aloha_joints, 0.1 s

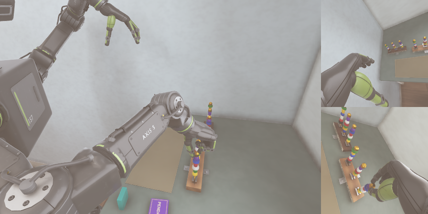R joints 85 48 -81 92 65 -65 37, 596 -221 145, 0 0 -100, 99 17 0, 4, tips 14 33 125, 17 60 126, 7 45 77, -10 41 68, -21 40 61. L joints 137 40 -89 102 -81 95 -117, 425 141 438, 0 0 -100, -100 0 0, 96, tips 15 12 123, 21 -106 124, 4 -106 125, -13 -107 122, -28 -104 102. Torso joints 375. Base. Camera 393 -632 544, 19 86 -47, 97 -24 -4
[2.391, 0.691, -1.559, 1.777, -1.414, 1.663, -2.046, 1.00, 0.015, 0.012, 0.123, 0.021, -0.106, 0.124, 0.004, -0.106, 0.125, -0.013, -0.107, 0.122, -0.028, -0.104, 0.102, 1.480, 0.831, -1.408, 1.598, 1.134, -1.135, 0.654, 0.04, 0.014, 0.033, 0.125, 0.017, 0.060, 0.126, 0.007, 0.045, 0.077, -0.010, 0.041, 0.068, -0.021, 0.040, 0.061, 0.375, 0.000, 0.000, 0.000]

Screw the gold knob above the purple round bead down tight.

[2.391, 0.691, -1.559, 1.777, -1.414, 1.663, -2.047, 1.00, 0.015, 0.012, 0.123, 0.021, -0.106, 0.124, 0.004, -0.106, 0.125, -0.013, -0.107, 0.122, -0.028, -0.104, 0.102, 1.481, 0.831, -1.408, 1.598, 1.134, -1.135, 0.654, 0.06, 0.016, 0.031, 0.125, 0.016, 0.062, 0.126, 0.007, 0.045, 0.076, -0.010, 0.041, 0.068, -0.021, 0.040, 0.060, 0.375, 0.000, 0.000, 0.000]
